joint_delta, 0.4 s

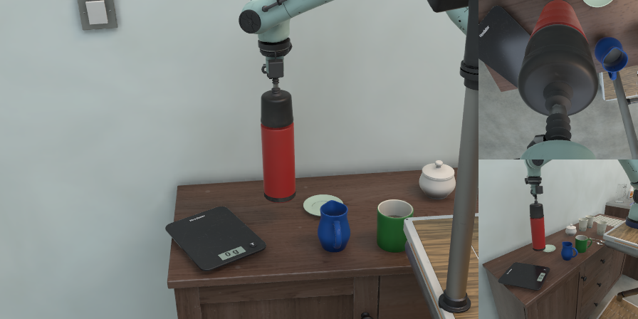R joints -58 40 3 75 -2 65 61, 645 463 335, 0 0 -100, 0 -100 0, 0. Camera -799 542 947, 88 1 -47, -2 -100 -6

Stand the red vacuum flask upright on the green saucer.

R559448483629511425425500
